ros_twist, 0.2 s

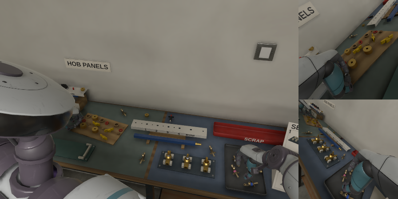R 689 -323 98, 3 12 -99, 70 70 11, 28, tips 21 24 153, 22 91 155, 9 54 93. L 537 583 10, 0 0 -100, -100 9 0, 2, tips 24 -41 132, 27 -72 134, 9 -54 89. Base. Camera -62 -386 954, 66 47 -59, 56 -83 -3

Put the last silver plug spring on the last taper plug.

right_twist: {linear: {x: 0.000, y: 0.000, z: 0.000}, angular: {x: 0.00, y: 0.00, z: 0.00}}
right_gripper: {position: 0.027}
right_thumb: {thumb_x: 0.000, thumb_y: 0.000, thumb_z: 0.000}
right_index: {index_x: 0.000, index_y: 0.000, index_z: 0.000}
right_middle: {middle_x: 0.000, middle_y: 0.000, middle_z: 0.000}
left_twist: {linear: {x: 0.000, y: 0.000, z: 0.020}, angular: {x: 0.00, y: 0.00, z: 0.00}}
left_gripper: {position: 0.000}
left_thumb: {thumb_x: 0.000, thumb_y: 0.000, thumb_z: 0.000}
left_index: {index_x: 0.000, index_y: 0.000, index_z: 0.000}
left_middle: {middle_x: 0.000, middle_y: 0.003, middle_z: -0.007}
cmd_vel: {linear: {x: 0.000, y: 0.000}, angular: {z: 0.00}}
